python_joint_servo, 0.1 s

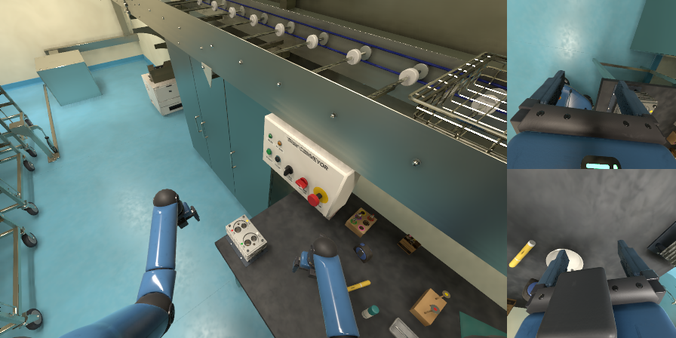R joints 0 -7 98 2 -89 -166, 398 -210 98, 4 3 -100, 24 97 4, 94. L joints 8 15 83 3 -90 -152, 559 275 167, 15 -2 -99, 58 -81 11, 94. Torso joints 753. Base. Camera 110 0 979, 68 0 -73, 0 -100 0
right.servo_j([0.005, -0.126, 1.712, 0.035, -1.546, -2.905])
right.gripper.move(0.094)
left.servo_j([0.144, 0.264, 1.457, 0.044, -1.575, -2.657])
left.gripper.move(0.094)
torso.move(0.753)
base.move(0.000, 0.000, 0.000)

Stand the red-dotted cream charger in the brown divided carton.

right.servo_j([0.004, -0.125, 1.714, 0.034, -1.549, -2.904])
left.servo_j([0.146, 0.266, 1.450, 0.045, -1.570, -2.658])
